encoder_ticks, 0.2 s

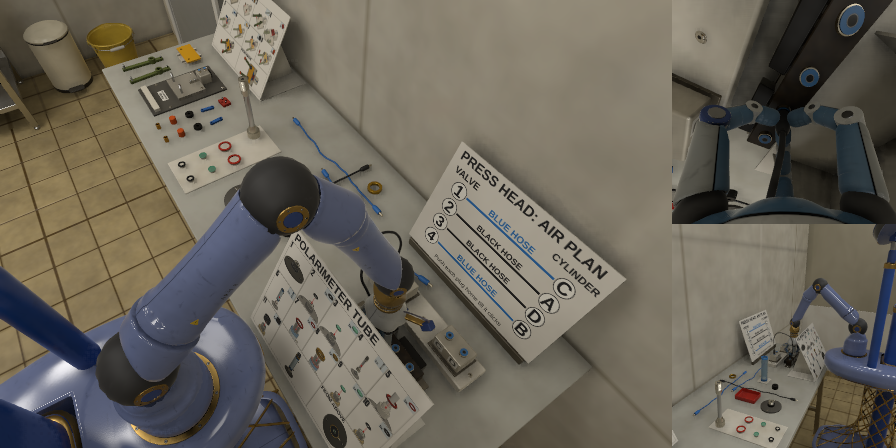R joints -3 43 -11 112 17 27 156, 485 -43 52, 1 1 -100, -100 -7 -1, 10, tips 0 -14 131, 10 7 131, -11 5 131. Torso joints 593. Base. Camera 202 -321 982, 30 51 -81, 86 -50 0
2016,2536,1926,3320,2243,2351,3819,10,0,-14,131,10,7,131,-11,5,131,593,0,0,2048

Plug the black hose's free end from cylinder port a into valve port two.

2016,2550,1928,3314,2245,2349,3819,0,0,0,121,-9,-5,114,10,-6,113,592,0,0,2048
